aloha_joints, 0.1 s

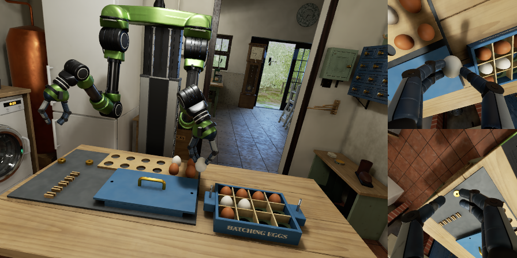R joints 5 1 137 -21 -93 -161, 468 -303 180, 11 -8 -99, -82 56 -14, 25, tips 0 -22 145, 12 20 146, -12 20 146. L joints 5 15 112 -37 -99 -135, 548 335 144, 3 5 -100, 42 90 6, 26, tips 0 22 145, 12 -21 147, -12 -22 147. Torso joints 599. Base. Camera 1275 336 501, -95 -6 -32, -10 99 12
[0.091, 0.265, 1.949, -0.640, -1.728, -2.362, 0.21, 0.000, 0.022, 0.145, 0.012, -0.021, 0.147, -0.012, -0.022, 0.147, 0.084, 0.012, 2.383, -0.375, -1.619, -2.802, 0.20, 0.000, -0.022, 0.145, 0.012, 0.020, 0.146, -0.012, 0.020, 0.146, 0.599, 0.000, 0.000, 0.000]

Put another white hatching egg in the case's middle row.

[0.228, 0.392, 1.751, -0.653, -1.673, -2.306, 0.09, 0.000, 0.014, 0.142, 0.012, -0.014, 0.145, -0.012, -0.015, 0.145, 0.083, 0.012, 2.383, -0.376, -1.620, -2.802, 0.20, 0.000, -0.022, 0.145, 0.012, 0.021, 0.146, -0.012, 0.021, 0.146, 0.599, 0.000, 0.000, 0.000]
